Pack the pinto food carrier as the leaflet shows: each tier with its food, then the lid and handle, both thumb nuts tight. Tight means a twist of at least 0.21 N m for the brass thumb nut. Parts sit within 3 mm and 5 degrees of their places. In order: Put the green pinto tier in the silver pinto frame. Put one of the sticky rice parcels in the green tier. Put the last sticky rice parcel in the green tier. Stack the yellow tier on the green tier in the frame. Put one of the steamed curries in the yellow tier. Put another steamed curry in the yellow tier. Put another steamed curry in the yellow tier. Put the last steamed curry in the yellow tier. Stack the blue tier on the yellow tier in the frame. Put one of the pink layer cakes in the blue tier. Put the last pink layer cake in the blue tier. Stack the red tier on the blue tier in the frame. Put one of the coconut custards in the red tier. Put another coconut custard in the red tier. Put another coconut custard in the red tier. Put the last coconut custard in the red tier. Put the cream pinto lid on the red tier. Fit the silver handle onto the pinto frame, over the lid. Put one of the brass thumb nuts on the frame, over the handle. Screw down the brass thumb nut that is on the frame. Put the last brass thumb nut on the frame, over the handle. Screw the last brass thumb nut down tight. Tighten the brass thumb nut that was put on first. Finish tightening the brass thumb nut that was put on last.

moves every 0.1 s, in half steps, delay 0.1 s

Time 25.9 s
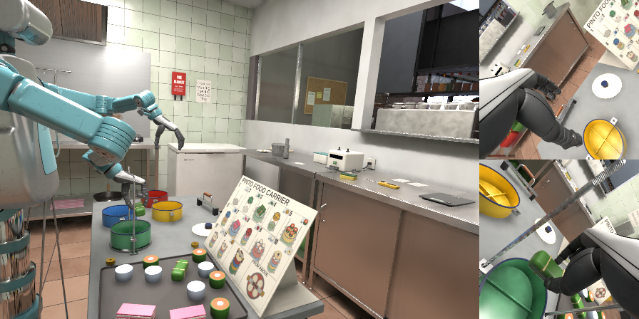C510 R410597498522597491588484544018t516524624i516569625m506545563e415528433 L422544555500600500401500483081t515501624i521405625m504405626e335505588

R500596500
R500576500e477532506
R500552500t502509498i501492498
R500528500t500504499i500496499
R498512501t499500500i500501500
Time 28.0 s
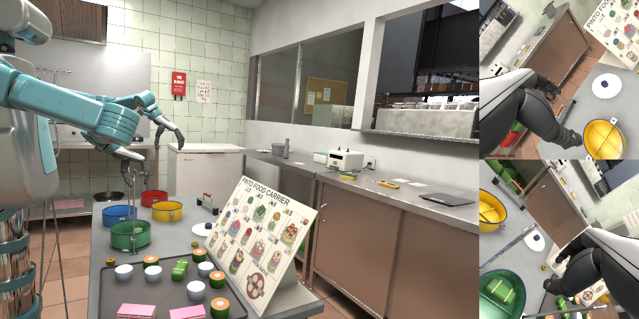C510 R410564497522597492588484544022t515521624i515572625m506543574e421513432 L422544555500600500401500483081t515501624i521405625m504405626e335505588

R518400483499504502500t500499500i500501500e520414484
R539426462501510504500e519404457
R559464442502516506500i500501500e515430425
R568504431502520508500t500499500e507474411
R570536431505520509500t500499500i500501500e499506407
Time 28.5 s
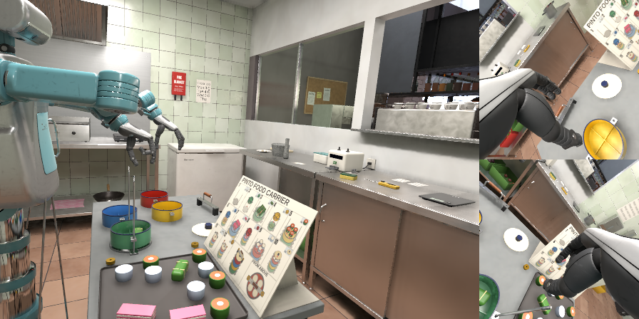C510 R421550486517598491593487535023t515520624i515573625m506543574e425495418 L422544555500600500401500483081t515501624i521405625m504405626e335505588

R567558436504518507500
R562566439504518507500t500499500i500501500
R559572442504518505500t500499500
R557574443505518505500t500498500i500501500
R555576443505518505500
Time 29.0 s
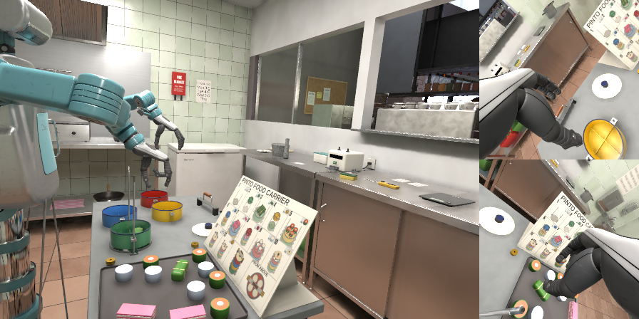C510 R436565472509599493598492520025t515519624i515574625m506543575e423501402 L422544555500600500401500483081t515501624i521405625m504405626e335505588

R555576445505518505500i500501500e486522463
R554578446505518505500e486522471
R554578448505518505500t500499500i500501500e487524475
R554578446505518505500e486526481
R554578446505518505500i500501500e488526487
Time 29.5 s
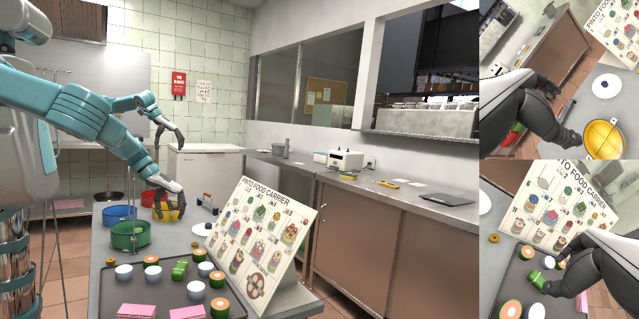C510 R452588456503600497600497501027t515518624i515576625m506543575e418510391 L422544555500600500401500483081t515501624i521405625m504405626e335505588

R545584452505516505500e491530496
R536592463505512503500e492538510
R523582477504508501500e495538518
R510566491502504499500
R501540498
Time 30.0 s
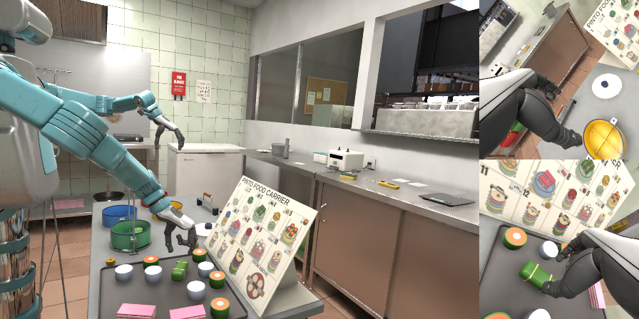C510 R460610447500600500600500491027t515517624i515576625m506543575e417519393 L422544555500600500401500483081t515501624i521405625m504405626e335505588

R498516501
hold
hold
R500512500i500499500
R502526501t500501500i500498500
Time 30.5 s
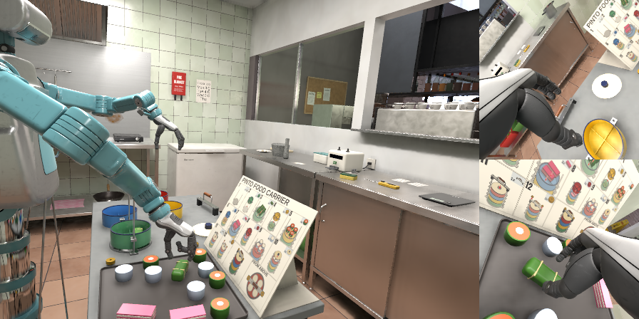C510 R460612447500600500600500491027t515517624i515576625m506543575e416520394 L422544555500600500401500483081t515501624i521405625m504405626e335505588

R501532502t500504500i500496500m500500499
R500528500t500502500i500498500m499500500
R500518500t500504500i500496500
R501508502t500504500i500496500
Ri500496500
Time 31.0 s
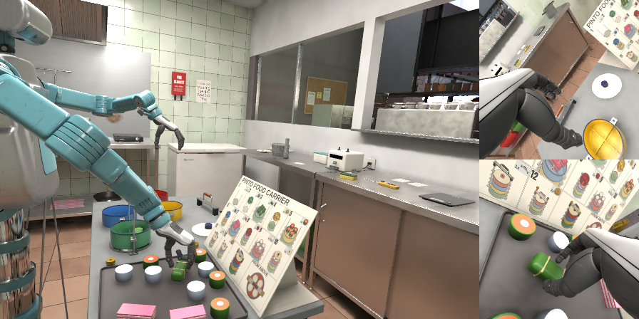C510 R460619448500600500600500491022t515521624i515572625m506543574e415524397 L422544555500600500401500483081t515501624i521405625m504405626e335505588

Rt500504500i500496500m501500500
Rt500499500i500499500
Rt500503499i500496499m500500499
Rt501507498i501492498m500500497
Rt501511498i501491498
Rm500500497
Ri501491498m500500497
R500496500m500500497
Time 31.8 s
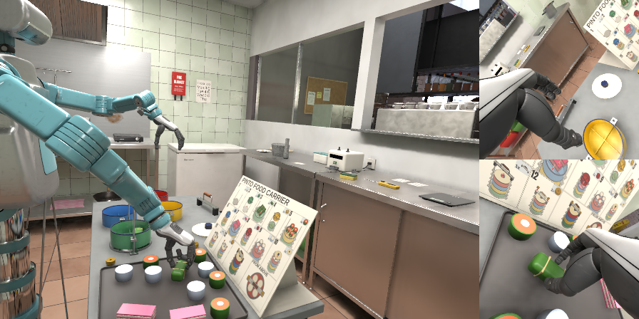C510 R460619448500600500600500491017t515524624i516569625m506543570e415524397 L422544555500600500401500483081t515501624i521405625m504405626e335505588

R500474500m500500497
R497450505500498500500m500500497e508468483
R485430521501494502500e512458482
R471420537499492502500m500500497
R461424552499488504500
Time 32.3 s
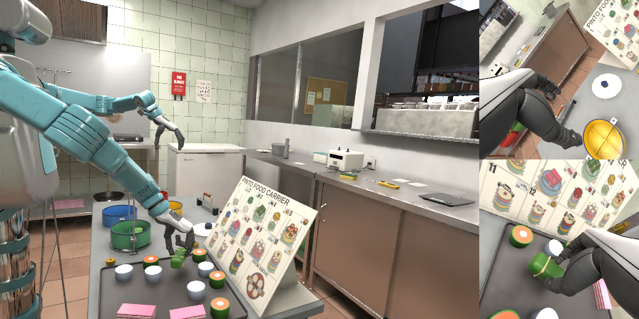C510 R458607451500600500600500494017t515524624i516569625m506543566e417519394 L422544555500600500401500483081t515501624i521405625m504405626e335505588

R454434565499486504500
R448438568499484504500m500501498e515478523
R447440571501484504500e516474529
R448440568499484504500
R447440571499484504500
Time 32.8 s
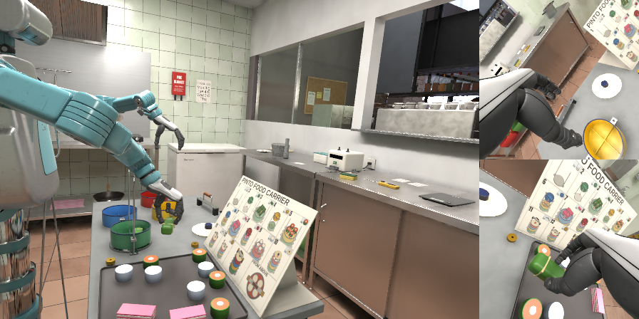C510 R445590467496600500600504507018t515524624i516569625m506544563e420512397 L422544555500600500401500483081t515501624i521405625m504405626e335505588

R446440569500484506500
R448440566500484506500
R445438563499484504500e512474551
R442436562499484504500e510470553
R439436556499484504500e508472552
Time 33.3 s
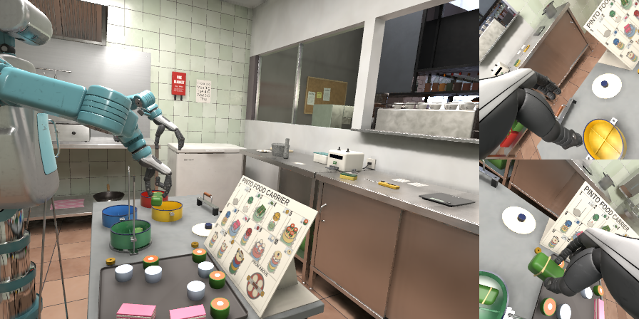C510 R430574485493600498597507522018t515524624i516569625m506544563e423507409 L422544555500600500401500483081t515501624i521405625m504405626e335505588

R435434549499484504500e506470550
R430434538497482505500
R427432528497482505500
R424434511499482504500
R424438496499484504500
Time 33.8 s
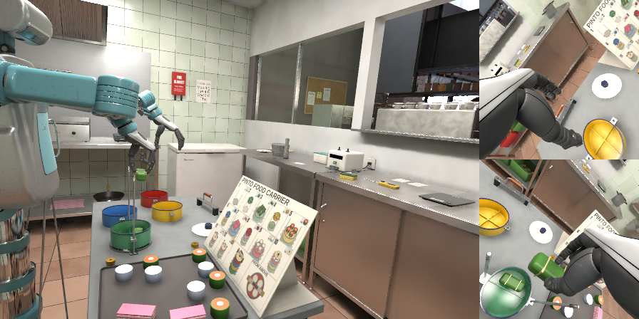C510 R410554495489599496592512538018t515524624i516569625m506544563e425497422 L422544555500600500401500483081t515501624i521405625m504405626e335505588

R438452484497486505500
R455468479499492502500
R477484486499496502500
hold
R500500500500500500500
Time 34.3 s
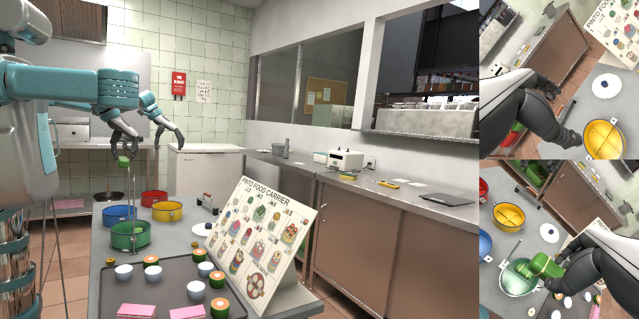C510 R399547492488599494588514545018t515524624i516569625m506544563e425494423 L422544555500600500401500483081t515501624i521405625m504405626e335505588

R500500500
hold
R500504500
R501532502e501510502
R501566502
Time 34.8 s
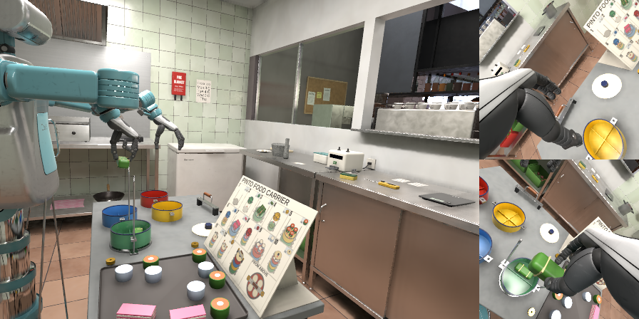C510 R399548492488599494588514545018t515524624i516569625m506544563e425494423 L422544555500600500401500483081t515501624i521405625m504405626e335505588

R500590500
R500602500
R499606498
R498608501e488558503
R498606501e487554504
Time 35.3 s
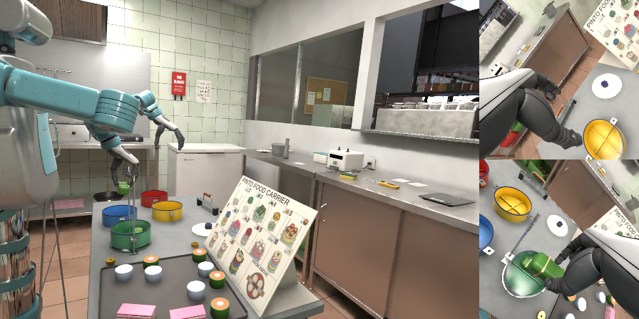C510 R399576492488599493588514545018t515524624i516569625m506544563e423510424 L422544555500600500401500483081t515501624i521405625m504405626e335505588

R500606500e484556502
R500606500e480558503
R500606500e479556506
R500600500e477552506
R500592500e477548506
